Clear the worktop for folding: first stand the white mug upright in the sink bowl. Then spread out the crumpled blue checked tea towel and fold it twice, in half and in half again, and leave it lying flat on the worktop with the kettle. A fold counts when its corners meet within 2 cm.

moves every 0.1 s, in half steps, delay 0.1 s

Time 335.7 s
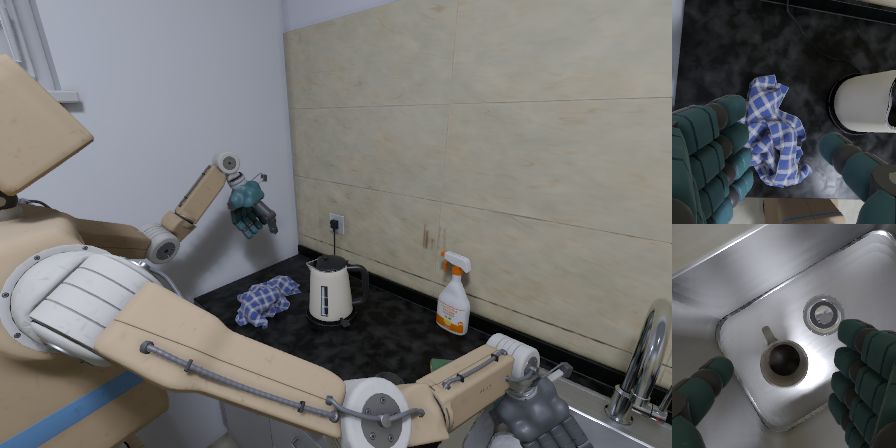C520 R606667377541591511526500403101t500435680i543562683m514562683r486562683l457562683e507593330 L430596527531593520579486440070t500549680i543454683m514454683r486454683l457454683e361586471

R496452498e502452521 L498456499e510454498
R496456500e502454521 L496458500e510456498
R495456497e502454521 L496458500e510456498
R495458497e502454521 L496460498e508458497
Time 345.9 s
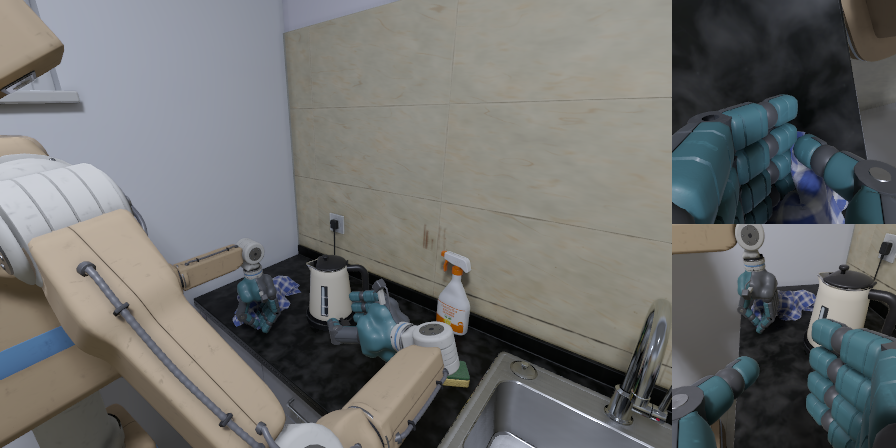C520 R505619417443531576580500560050t500461680i543537683m514537683r486537683l457537683e485589306 L430667485503600502413504450000t500523676i543502681m514502681r486502681l457502681e369597425

L497438501
L497430501
L497426501
L499426502499498497500
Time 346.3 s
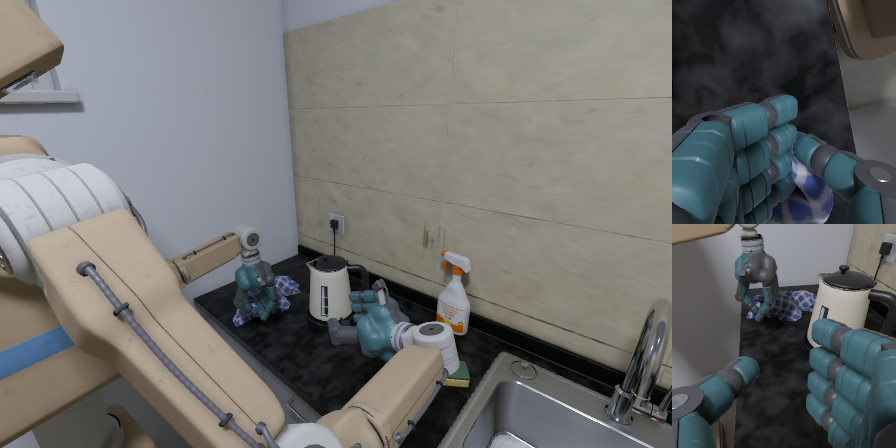C520 R505619417443531576580500560050t500461680i543537683m514537683r486537683l457537683e485589306 L430653485504600502413504450000t500523676i543502681m514502681r486502681l457502681e369597425

L499424502500498496500
L501412503500496491500
L504398502499494484500
L504390502502492474500
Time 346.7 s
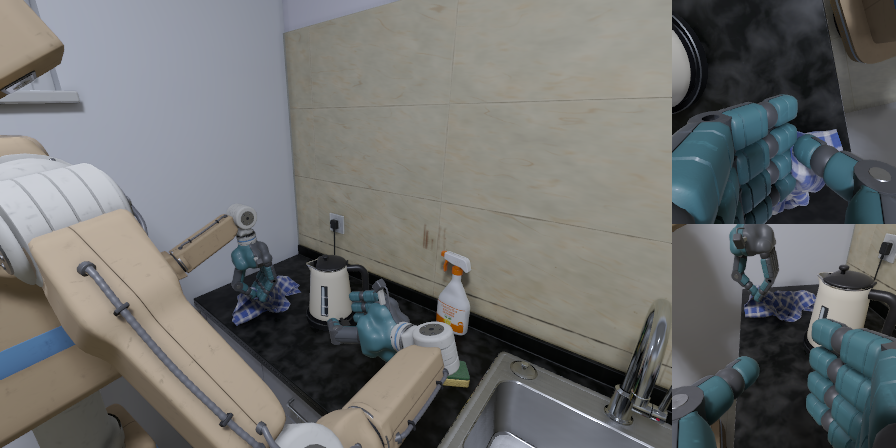C520 R505619417443530576580500560050t500461680i543537683m514537683r486537683l457537683e485589306 L431634485511599503416511448000t500523676i543502681m514502681r486502681l457502681e368596428

L503386504506490467500
L504386502503490463500
L505386503499492462500
L506384501493492465500
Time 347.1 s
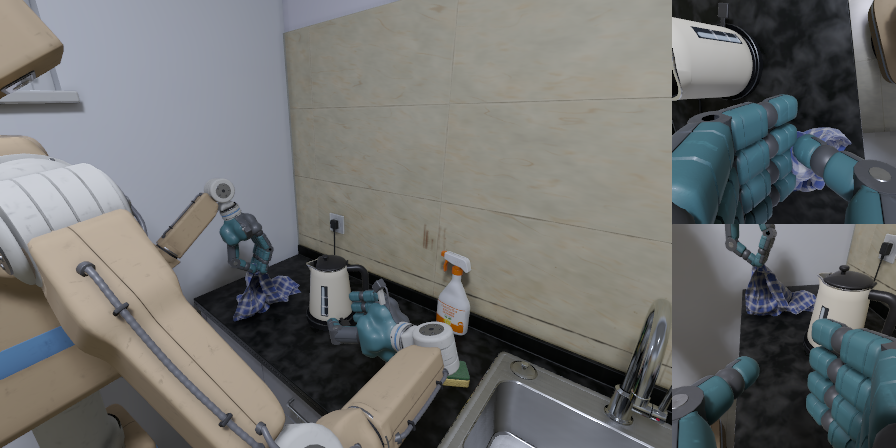C520 R505619417443530576580500560050t500461680i543537683m514537683r486537683l457537683e485589306 L433610486537593507426534442000t500523676i543502681m514502681r486502681l457502681e361596434

L509384500489494469500
L511384497487494473500
L513384493485494477500
L513384488486494479500
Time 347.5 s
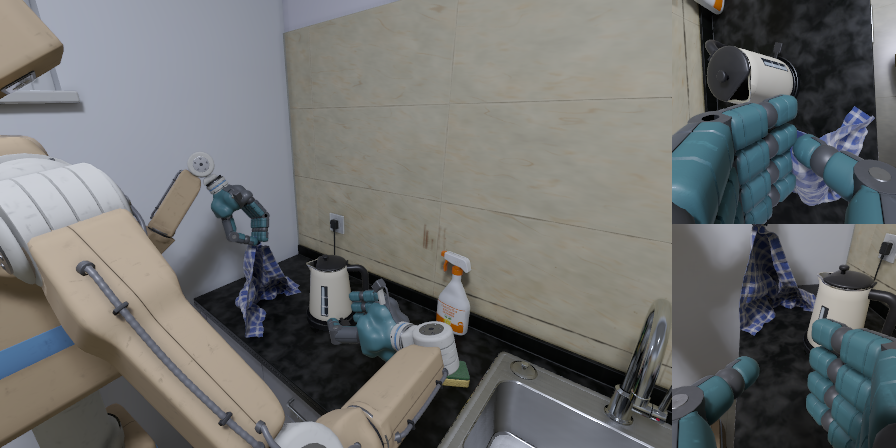C520 R505619417443531576580500560050t500461680i543537683m514537683r486537683l457537683e485589306 L436585486554584502437543435000t500523676i543502681m514502681r486502681l457502681e355589449

L514384485485492481500
L515384483483490485500
L516384481485492486500
L515388479484492478500
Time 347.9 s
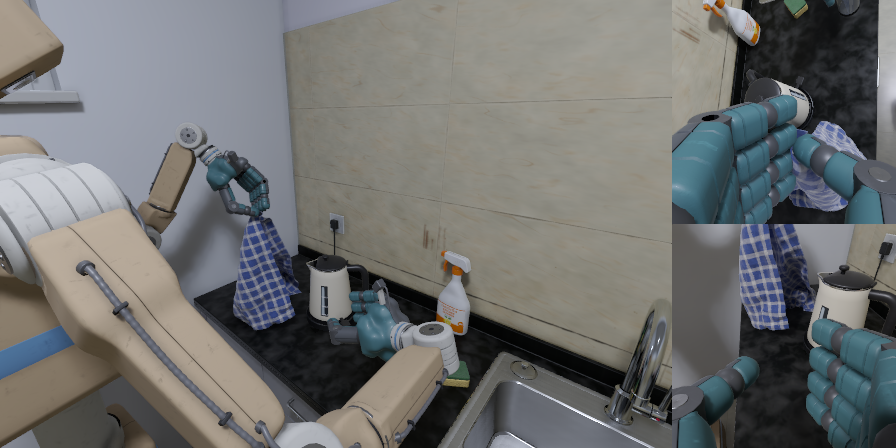C520 R505619417443531576580500560050t500461680i543537683m514537683r486537683l457537683e485589306 L441560482564577498447542427000t500523676i543502681m514502681r486502681l457502681e357576462

L514390478482492473500
L511390479481494472500
L513390480481494470500
L513396480482496473500
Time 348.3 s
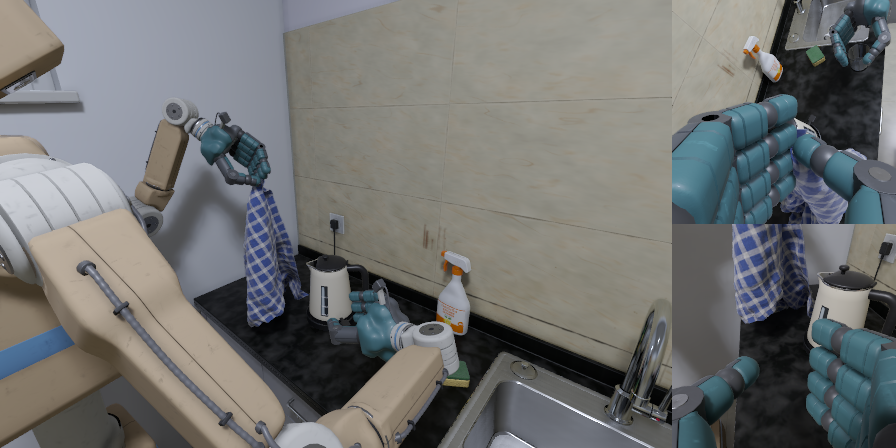C520 R505619417443531576580500560050t500461680i543537683m514537683r486537683l457537683e485589306 L445536477578562493460541418000t500523676i543502681m514502681r486502681l457502681e353565471

L510402480483498476500
L510404480485498477500
L510406480485498477500
L508406480485498477500
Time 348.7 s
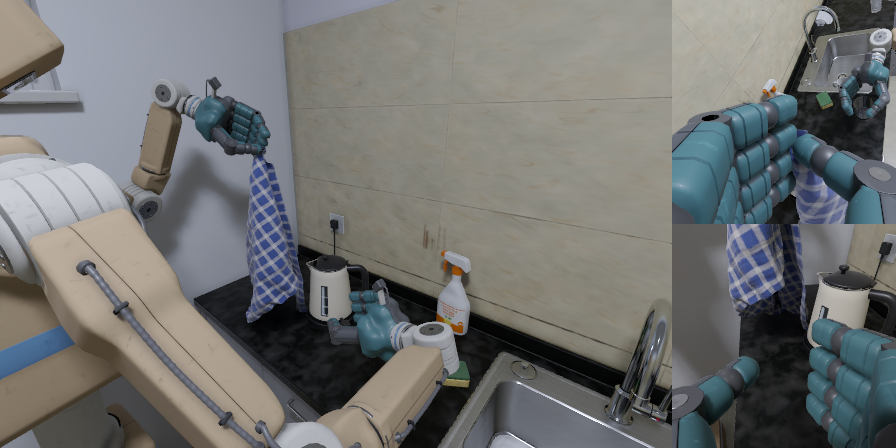C520 R505619417443531576580500560050t500461680i543537683m514537683r486537683l457537683e485589306 L448514473587547488468536413000t500523676i543502681m514502681r486502681l457502681e352555476

L508406480484498478500
L509406478484498478500
L509408478484500478500
L507414481485500481500
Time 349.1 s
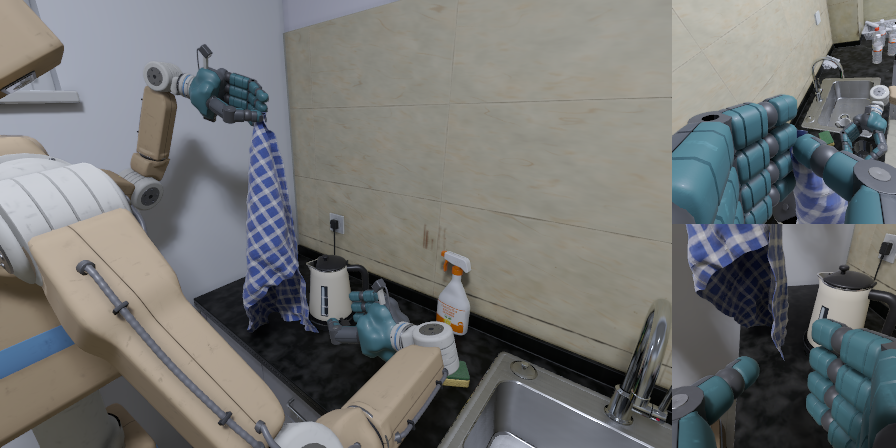C520 R505619417443531576580500560050t500461680i543537683m514537683r486537683l457537683e485589306 L451494468594531484474530408000t500523676i543502681m514502681r486502681l457502681e353547479

L506426485489498483500
L502446487491500487500
L498466490494500490500
L496484495
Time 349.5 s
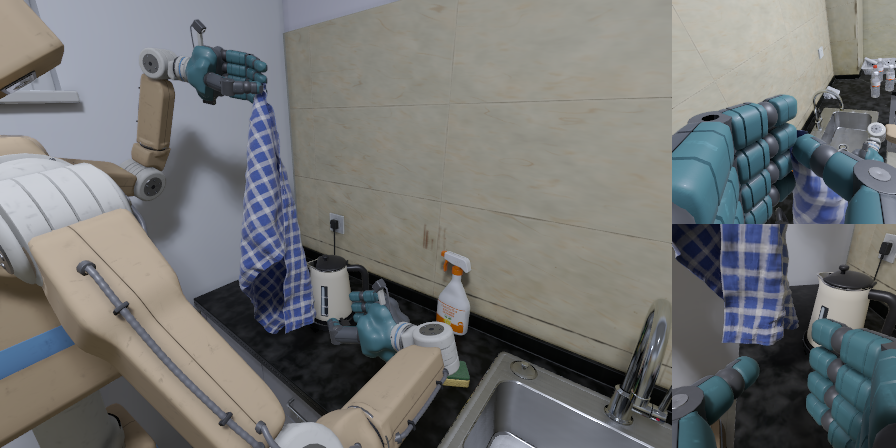C520 R505619417443531576580500560050t500461680i543537683m514537683r486537683l457537683e485589306 L453482466596521483477525406000t500523676i543502681m514502681r486502681l457502681e355542480

L496492498
hold
hold
hold
